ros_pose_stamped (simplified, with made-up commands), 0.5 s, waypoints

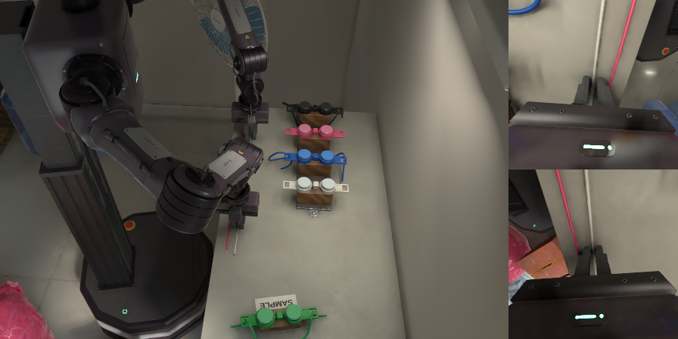R 346 -237 12, 0 0 -100, 97 -23 0, 10. L 421 94 12, 0 0 -100, -99 17 0, 14. Base. Camera 304 -945 1057, 8 65 -76, 99 -13 -1
right_pose: {position: {x: 0.3462, y: -0.2371, z: 0.0120}, orientation: {x: 0.785, y: 0.619, z: 0.000, w: 0.000}}
right_gripper: {position: 0.0096}
left_pose: {position: {x: 0.4212, y: 0.0938, z: 0.0120}, orientation: {x: 0.644, y: -0.765, z: 0.000, w: 0.001}}
left_gripper: {position: 0.0138}
base: {forward: 0.0000, left: 0.0000, turn_left: 0.000}

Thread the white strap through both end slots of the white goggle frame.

right_pose: {position: {x: 0.3467, y: -0.2366, z: 0.0241}, orientation: {x: 0.785, y: 0.619, z: 0.000, w: 0.001}}
right_gripper: {position: 0.0000}
left_pose: {position: {x: 0.4208, y: 0.0932, z: 0.0243}, orientation: {x: 0.644, y: -0.765, z: 0.000, w: 0.002}}
left_gripper: {position: 0.0000}
base: {forward: 0.0001, left: 0.0001, turn_left: 0.000}
